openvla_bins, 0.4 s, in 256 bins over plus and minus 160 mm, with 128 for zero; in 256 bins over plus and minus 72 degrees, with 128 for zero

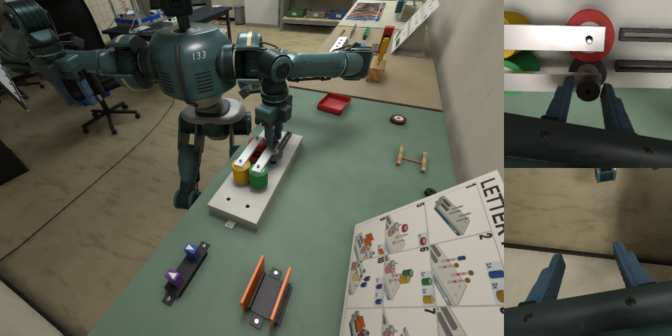R -501 -197 662, 5 71 70, 99 3 -10, 62. L 64 -87 667, 5 71 70, 61 -58 54, 35. Base. Camera 542, -5 -71 -70

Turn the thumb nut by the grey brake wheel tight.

128 128 128 128 128 128 143 128 128 128 123 64 65 80 128 128 128
